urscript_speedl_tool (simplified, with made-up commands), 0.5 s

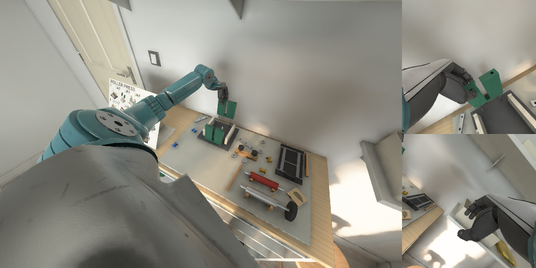R 509 320 -45, 21 88 42, 39 -47 79, 40, tips 15 19 124, 24 74 126, 6 74 125. L 126 422 641, 26 96 -8, -49 6 -87, 12, tips 14 -33 124, 23 -60 125, 5 -60 126. Base. Head 51 47. Camera 1502, 0 73 68, 100 0 0

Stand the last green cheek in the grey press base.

right: speedl(in_tool([0.000, 0.000, 0.000, 0.00, 0.00, 0.00]), a=5)
right: rq_move(148)
right: set_thumb([0.000, 0.000, 0.000])
right: set_index([0.000, 0.000, 0.000])
right: set_middle([0.000, 0.000, 0.000])
left: speedl(in_tool([-0.029, 0.006, 0.109, 0.00, 0.00, 0.00]), a=5)
left: rq_move(255)
left: set_thumb([0.000, 0.000, 0.000])
left: set_index([0.000, 0.000, 0.000])
left: set_middle([0.000, 0.000, 0.000])
set_base([0.000, 0.000, 0.000])
set_head([0.00, 0.00])
